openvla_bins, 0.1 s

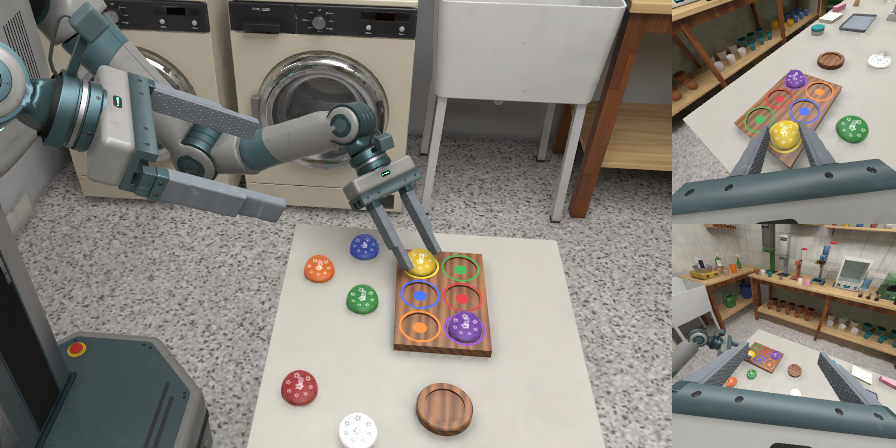R -82 -61 690, 83 21 52, 27 67 -70, 128. L 145 54 1153, 46 89 -4, -80 39 -46, 53. Camera 820, 0 -77 -64

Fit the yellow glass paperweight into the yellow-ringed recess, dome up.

128 128 128 128 128 128 255 128 128 128 128 128 128 86
